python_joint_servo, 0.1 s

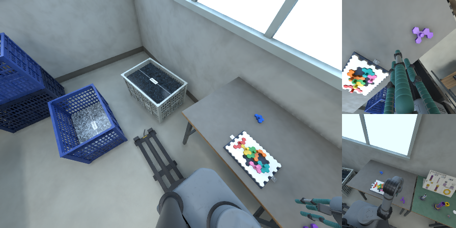R joints 67 -59 12 132 -10 42 -13, 376 -180 875, 0 1 -100, -12 -99 -1, 32. Torso joints 686. Base. Camera -19 223 1503, 30 40 -86, 80 -60 0
arm.servo_j([1.171, -1.024, 0.202, 2.307, -0.175, 0.737, -0.234])
arm.gripper.move(0.032)
torso.move(0.686)
base.move(0.000, 0.000, 0.000)

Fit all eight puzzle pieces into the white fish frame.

arm.servo_j([1.253, -0.946, 0.245, 2.258, -0.180, 0.737, -0.397])
